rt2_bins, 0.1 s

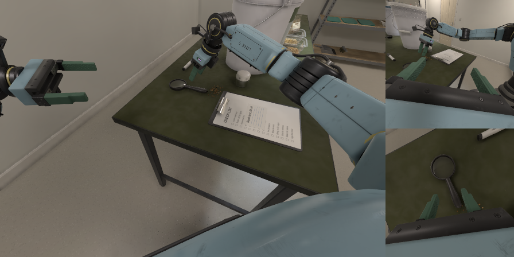R 646 -255 85, 35 24 -90, 57 -82 0, 55. L 506 95 212, -16 -98 -10, -98 17 -10, 110. Camera 94 -28 418, 62 -24 -75, -36 -93 0

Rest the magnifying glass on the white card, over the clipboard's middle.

0 134 133 122 126 128 140 135 128 128 128 128 128 128 0
